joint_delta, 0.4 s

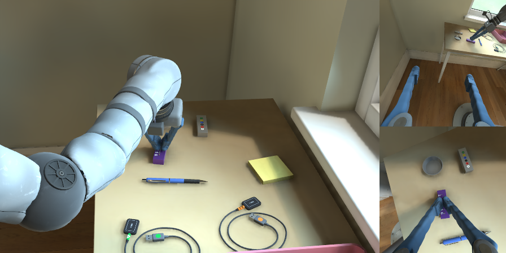R joints 54 26 -54 68 -143 79 -35, 711 -158 812, 34 30 -89, 67 -74 0, 0. L joints -9 44 15 121 -125 75 -48, 498 326 926, 63 -54 -56, -63 -77 4, 124. Camera 143 -815 1432, 59 59 -55, 73 -68 5

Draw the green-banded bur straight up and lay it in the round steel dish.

R504503499506500507502499
